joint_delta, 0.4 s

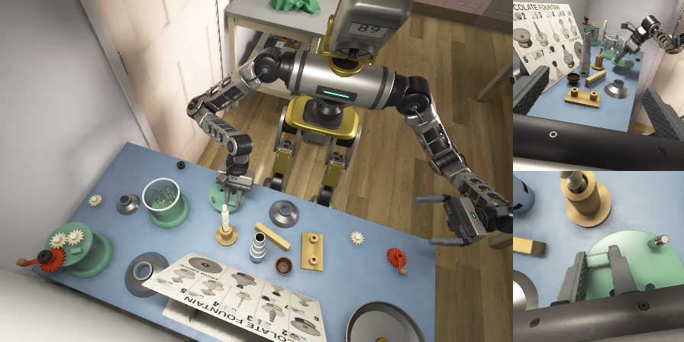R joints 21 49 -29 130 -144 92 46, 423 -231 73, 50 2 -86, 3 -100 0, 25. L joints 5 43 25 98 -53 90 -66, 393 307 235, 27 -96 -7, -96 -26 -8, 110. Torso joints 383. Base. Camera 791 -79 926, -51 -11 -85, -27 96 4

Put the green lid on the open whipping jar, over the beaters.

R625546586446689551383476 B500500500
